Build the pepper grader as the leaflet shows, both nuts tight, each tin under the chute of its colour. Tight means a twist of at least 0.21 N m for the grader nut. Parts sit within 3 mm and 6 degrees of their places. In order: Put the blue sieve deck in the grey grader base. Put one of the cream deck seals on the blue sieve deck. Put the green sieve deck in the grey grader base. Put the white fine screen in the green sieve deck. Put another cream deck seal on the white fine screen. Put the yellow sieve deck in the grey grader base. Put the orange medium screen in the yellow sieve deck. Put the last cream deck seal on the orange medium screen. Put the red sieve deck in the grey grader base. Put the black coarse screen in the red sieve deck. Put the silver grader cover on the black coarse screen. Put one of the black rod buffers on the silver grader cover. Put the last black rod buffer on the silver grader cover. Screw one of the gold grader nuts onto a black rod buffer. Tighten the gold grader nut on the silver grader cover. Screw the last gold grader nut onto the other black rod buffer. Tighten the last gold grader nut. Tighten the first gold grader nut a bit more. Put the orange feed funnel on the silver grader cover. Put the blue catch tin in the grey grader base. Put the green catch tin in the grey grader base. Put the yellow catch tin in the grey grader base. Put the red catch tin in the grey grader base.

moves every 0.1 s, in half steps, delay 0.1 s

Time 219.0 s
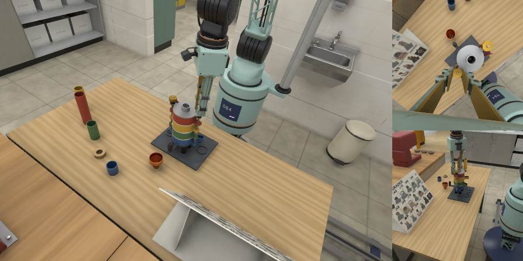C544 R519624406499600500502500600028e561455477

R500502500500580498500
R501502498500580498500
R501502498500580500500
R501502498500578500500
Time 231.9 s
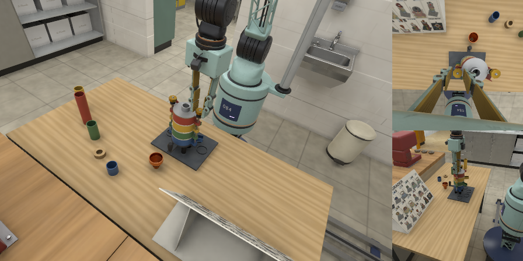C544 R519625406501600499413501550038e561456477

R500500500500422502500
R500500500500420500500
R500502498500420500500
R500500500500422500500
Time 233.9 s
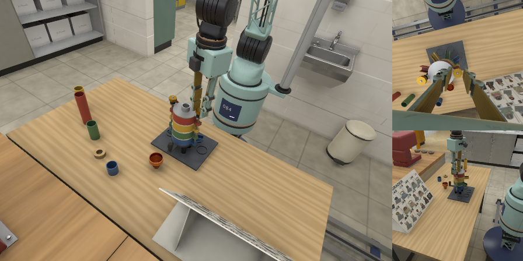C544 R519625406500600500560500420038e561456477

R500500500500500500480
hold
hold
hold
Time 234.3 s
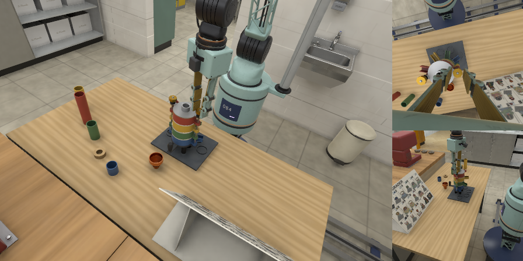C544 R519625406500600500560500420031e561456477

hold
hold
R500500500500502500500
R500500500500524500500
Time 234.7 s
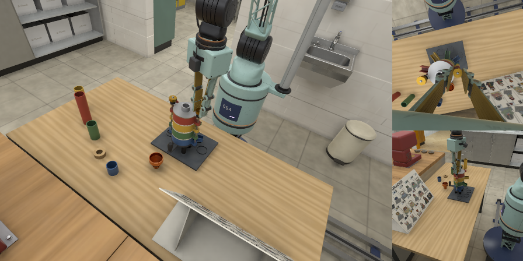C544 R519625406500600500560500420028e561456477

R500500500500556500500
R500500500500576500500
R500500500500580500500
R500500500500578500500
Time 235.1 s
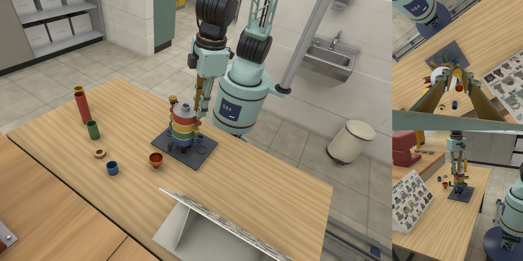C544 R519625406500600500514500401028e561456477

R500500498500578500500
R500500498500580500500
R500500498500580500500
R500500498500580500500
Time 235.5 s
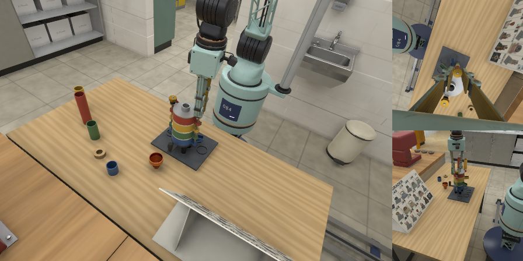C544 R519625406500600500455500410028e561456477

R500500498500580500500
R500500498500580498500
R500500498500580498500
R500500498500578500500
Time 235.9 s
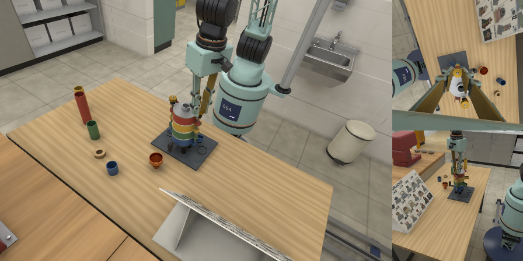C544 R519626406500600500412500452028e561456477

R500500498500578500500
R500500498500580498500
R500500498500580498500
R500500498500580500500
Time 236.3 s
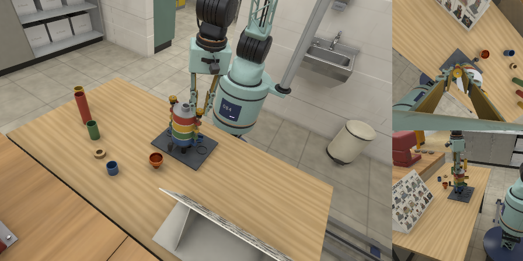C544 R519626406500600500400500510028e561456477

R500500498500580498500
R500500498500580498500
R500500498500580500500
R500500498500578498500
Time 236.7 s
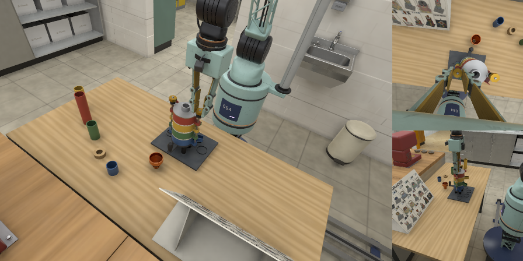C544 R519626406500600500424500565028e561456477

R500500498500578498500
R500500498500580500500
R500500498500580500500
R500500498500580500500
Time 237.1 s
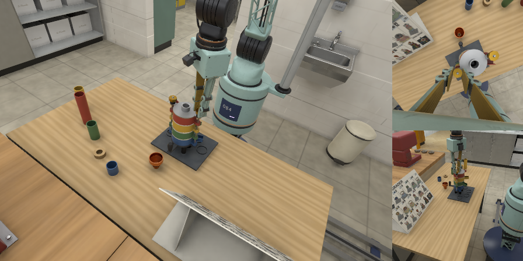C544 R519626406500600500474500597028e561456476

R500500498500580500500
R500500498500580500500
R500500500500580500500
R500500500500580500500
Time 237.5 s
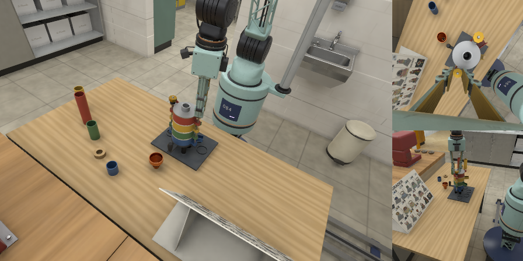C544 R519626406500600500534500594028e561456476

R500500500500578500500
R500500500500578500500
R500500500500580500500
R500500500500580500500
